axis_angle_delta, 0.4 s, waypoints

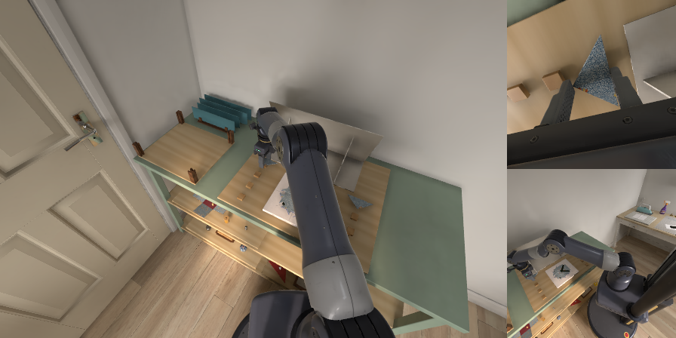R 683 174 51, -1 0 -100, 89 -46 -1, 49. Base. Head 5 49. Camera 20 162 751, 66 6 -75, 9 -100 0

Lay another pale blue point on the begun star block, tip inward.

position: -4.6 -3.6 2.5; rotation: -0.02 -0.01 -1.00 30.0; gripper: 4.6
base: 0.0 0.0 0.0
head: -0.1 0.0
